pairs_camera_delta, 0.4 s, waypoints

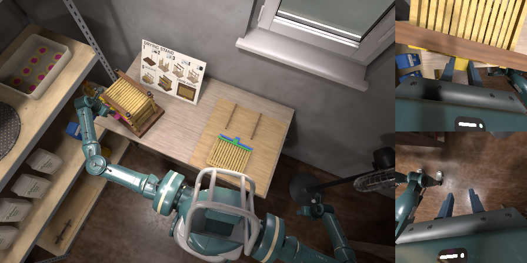R 595 464 1293, -11 39 91, 99 13 6, 36. L -477 -117 1249, 23 6 97, 79 58 -22, 29. Base. Camera 1850, 0 -36 -93

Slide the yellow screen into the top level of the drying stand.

R: position x=+0 y=+0 z=+0 rotation rx=+0.3 ry=+0.1 rz=+0.0 | L: position x=+0 y=+0 z=+1 rotation rx=+0.1 ry=+0.2 rz=+0.0 grip=+15 | base forward=+0 left=+0 turn_left=+0.0
